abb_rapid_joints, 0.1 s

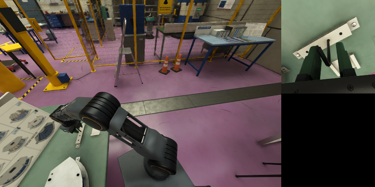R joints -45 41 84 -2 50 -7, 450 383 70, 8 4 -100, 80 -60 4, 30. Torso joints 494. Base. Camera 13 130 675, 63 -32 -71, -45 -89 0
MoveAbsJ [-45.0,41.1,83.8,-1.9,50.0,-6.7], vmax, fine, tool0;
g_MoveTo 30.2;
Set_torso [494.0];
Set_base [0.0,0.0,0.0];

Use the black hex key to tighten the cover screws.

MoveAbsJ [-45.0,45.6,75.6,-1.9,60.4,-16.3], vmax, fine, tool0;
g_MoveTo 17.2;
